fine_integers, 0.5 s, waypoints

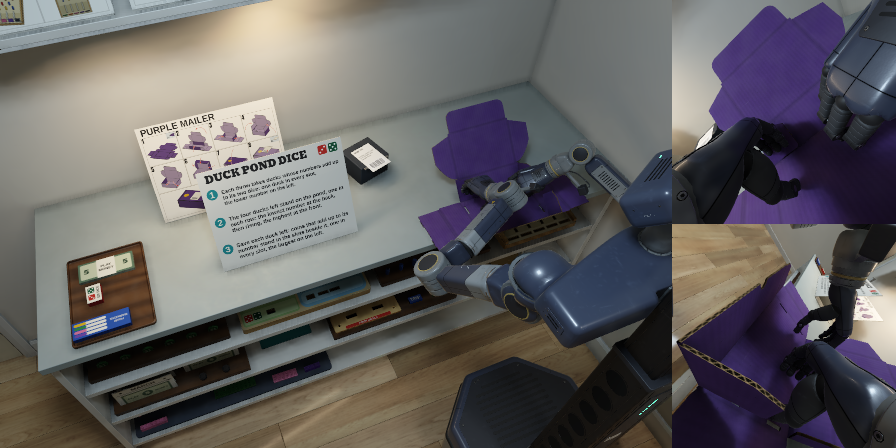R 524 -140 19, 31 1 -95, 4 100 2, 50, tips 15 14 124, 21 80 125, 4 79 126, -13 80 121, -27 82 109. L 553 -4 31, 20 -2 -98, -98 10 -20, 50, tips 15 -14 124, 21 -79 125, 4 -79 126, -13 -80 121, -28 -82 109. Base. Camera -343 815 1290, 60 -22 -77, -36 -93 -1
52390,-13979,1859,551,28272,209,4993,1469,1439,12417,2101,7968,12498,427,7895,12553,-1278,7950,12144,-2732,8173,10932,55300,-446,3100,-20151,22231,-2283,5038,1483,-1395,12397,2088,-7917,12520,415,-7948,12556,-1253,-8020,12118,-2806,-8205,10922,0,0,0

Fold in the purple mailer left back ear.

52364,-13954,854,450,28367,-191,5292,1472,1442,12495,2382,8529,12653,429,7899,12549,-1276,7958,12143,-2739,8145,10929,55399,-352,2947,-20162,22235,-2267,5076,1490,-1402,12397,2091,-8021,12523,417,-7956,12555,-1251,-8024,12115,-2805,-8122,10966,9,4,0
